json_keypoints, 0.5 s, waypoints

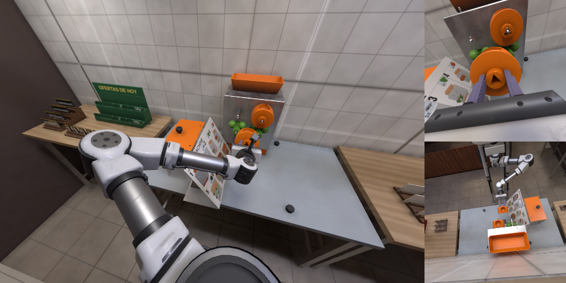R 756 -13 289, 95 -2 -31, -2 -100 1, 40. Base. Camera 252 21 716, 74 19 -65, 24 -97 0
{"arm": {"points": [642.0, -10.2, 326.4, 756.5, 17.0, 288.6, 755.4, -42.5, 289.2]}, "base": [0.0, 0.0, 0.000]}

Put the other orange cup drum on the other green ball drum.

{"arm": {"points": [664.9, 52.4, 327.5, 785.3, 74.6, 327.2, 784.4, 25.9, 325.8]}}
